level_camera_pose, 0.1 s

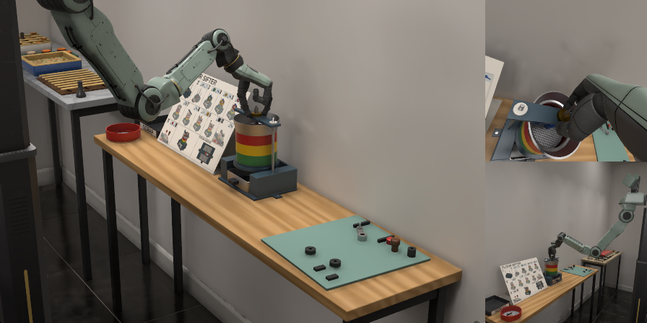R 42 716 2391, 2 100 -1, 99 -2 14, 19, tips 19 29 148, 20 81 150, 9 54 76, -14 51 68. Base. Camera 966, 0 35 94, 100 0 0
R511679848502600499599498514019t500500500i500500500m500500500r500500500 B500500500

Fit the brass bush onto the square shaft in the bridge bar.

R511679848502600499599498514030t501494500i499507499m500500507r500497508
